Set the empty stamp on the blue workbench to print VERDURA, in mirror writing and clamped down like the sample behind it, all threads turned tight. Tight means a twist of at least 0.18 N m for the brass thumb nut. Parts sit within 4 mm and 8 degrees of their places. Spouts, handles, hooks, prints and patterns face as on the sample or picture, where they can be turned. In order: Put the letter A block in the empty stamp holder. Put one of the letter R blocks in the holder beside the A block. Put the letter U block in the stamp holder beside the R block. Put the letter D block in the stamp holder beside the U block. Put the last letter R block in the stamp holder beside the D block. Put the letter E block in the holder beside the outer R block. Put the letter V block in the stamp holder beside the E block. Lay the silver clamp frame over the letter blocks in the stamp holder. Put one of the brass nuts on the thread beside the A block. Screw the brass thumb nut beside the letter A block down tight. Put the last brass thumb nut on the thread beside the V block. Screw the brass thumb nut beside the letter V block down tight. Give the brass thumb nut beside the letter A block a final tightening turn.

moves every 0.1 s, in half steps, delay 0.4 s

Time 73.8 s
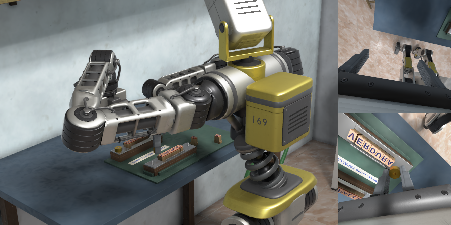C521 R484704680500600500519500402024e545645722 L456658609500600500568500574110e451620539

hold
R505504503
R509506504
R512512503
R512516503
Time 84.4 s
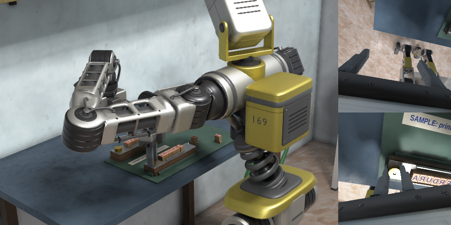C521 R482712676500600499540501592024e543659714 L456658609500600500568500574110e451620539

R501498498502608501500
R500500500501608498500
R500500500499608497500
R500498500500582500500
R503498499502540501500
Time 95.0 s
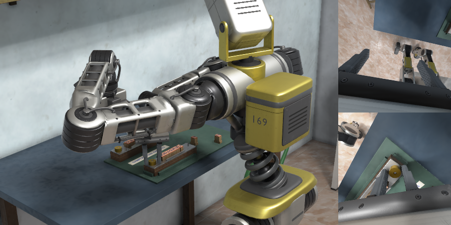C521 R482712676500600500401500484033e540646718 L456658609500600500568500574110e451620539

hold
R500500500500508500500
R500500500500544500500
R500500500500582500500
R500500500500600500500
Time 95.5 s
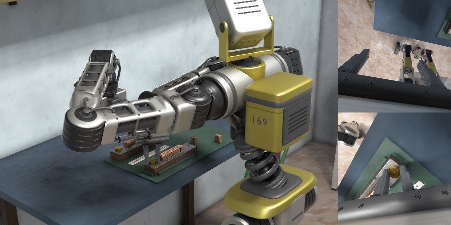C521 R482712676499600500401500484024e540646718 L456658609500600500568500574110e451620539

R500500500500602500500
R500500500500602500500e507524494
R500500500502604501500
R501500498502604501500
R501500498500602500500
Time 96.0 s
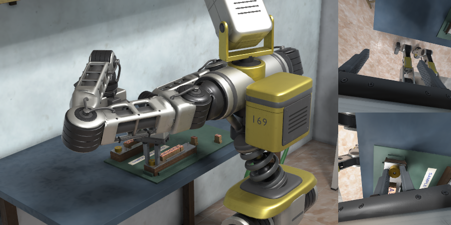C521 R482712676500600500410500544024e540648717 L456658609500600500568500574110e451620539

R500500500500602500500
R500500500502602501500
R500500500502604501500
R500500500500604500500
R500500500500602500500
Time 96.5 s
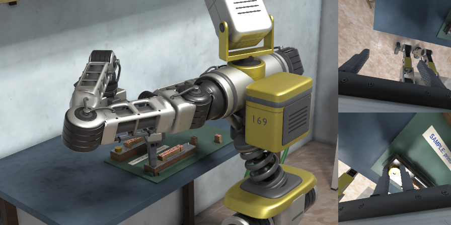C521 R482712676500600500486500599024e542654716 L456658609500600500568500574110e451620539

R500498500502600501500
R500498500502588501500
R501500498501574498500
R500500500501560498500
R500498500501548498500
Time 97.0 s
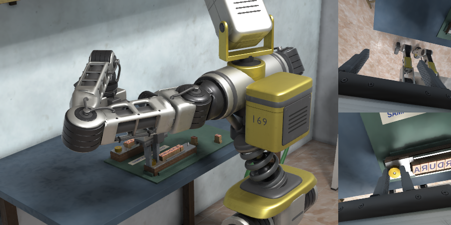C521 R482712676500600500574500568024e543660714 L456658609500600500568500574110e451620539

R500498500500528500500
hold
hold
hold
hold
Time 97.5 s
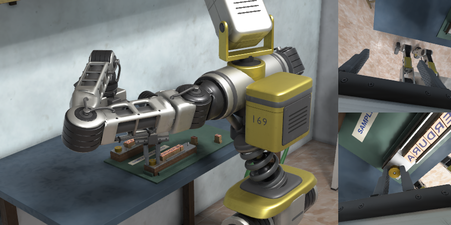C521 R482712676500600499599500515024e544664711 L456658609500600500568500574110e451620539

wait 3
R500498500503544499500
R500498500503588499500e502526481
R501498498501602498500
R501498498500596500500
R500498500500560500500
hold
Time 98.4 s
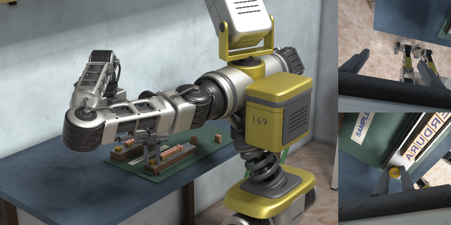C521 R482712676500600499600500500024e545665711 L456658609500600500568500574110e451620539

R502498501501502498500
hold
R502498501501492498510
R500498500501454498508
R500500500501414498500
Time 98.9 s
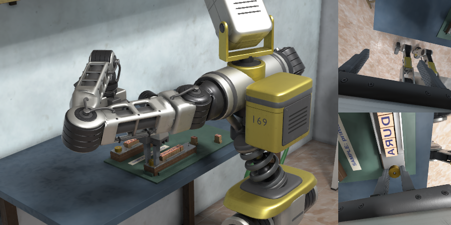C521 R482712676499600499580500440024e546671707 L456658609500600500568500574110e451620539

R500502500501396498500
R500500500500394500500
R502500501500394500500
R502500501500392500500
R500500500500392500500
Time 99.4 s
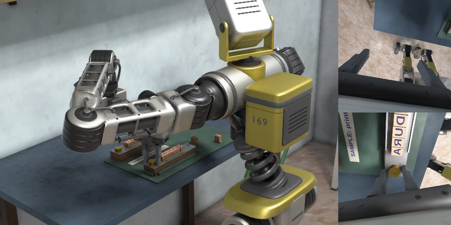C521 R482712676500600500595500469032e545668709 L456658609500600500568500574110e451620539

R500500500500394500500
R500500500501394498500
R500500500500392500500
R500500500500392500500
R500500500500400500500
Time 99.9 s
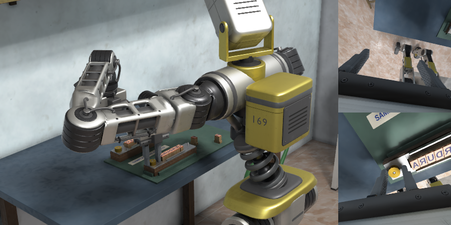C521 R482712676500600500576500565032e543660713 L456658609500600500568500574110e451620539

R500498500500438500500
hold
R500500500500498500500
hold
hold
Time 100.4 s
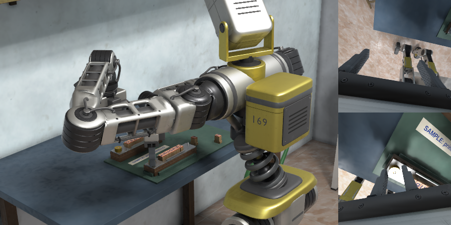C521 R482712676500600500487500599032e542654716 L456658609500600500568500574110e451620539

hold
hold
R500502500
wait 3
R500500500500500500468
hold
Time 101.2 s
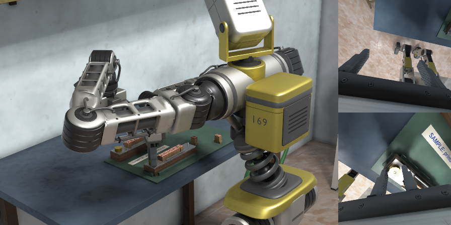C521 R482712676500600500478499598032e542654716 L456658609500600500568500574110e451620539

hold
hold
R500500500500522500500
R500500500500564500500
R500500500500594500500
R500500500500602500500e509526491
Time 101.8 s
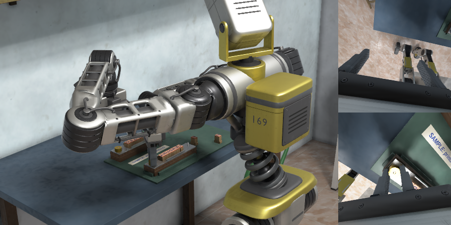C521 R482712676500600501478499598024e542654716 L456658609500600500568500574110e451620539

R500498500500580500500
R500498500500538500500
R500500500500510500500
R500500500
hold
